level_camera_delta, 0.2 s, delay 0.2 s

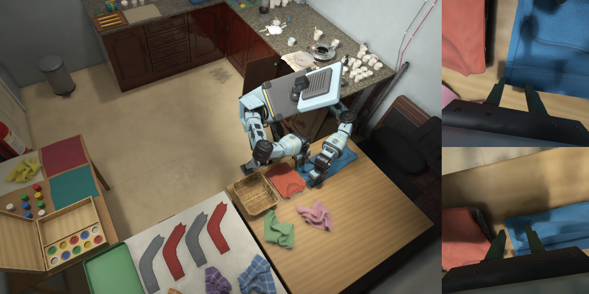R 549 1560 933, 12 97 -23, 85 2 52, 41. L 626 1563 814, 7 99 -13, 85 1 52, 42. Base. Camera 2361, 2 83 56, 100 -3 0

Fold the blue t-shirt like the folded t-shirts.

R501504501500500500500 L498503499500500500500 B500500500
